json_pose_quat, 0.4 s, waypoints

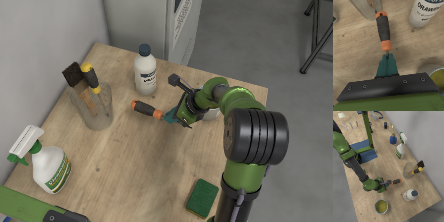R 376 196 989, 1 51 -86, 100 -8 -3, 5. Camera -60 102 1732, 52 13 -85, 30 -95 4
{"arm": {"position": [0.376, 0.196, 0.989], "rotation": [0.192, -0.711, -0.651, -0.183], "gripper": 0.005}}

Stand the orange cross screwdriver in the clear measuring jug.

{"arm": {"position": [0.348, 0.218, 1.069], "rotation": [0.238, -0.863, -0.428, -0.121], "gripper": 0.000}}
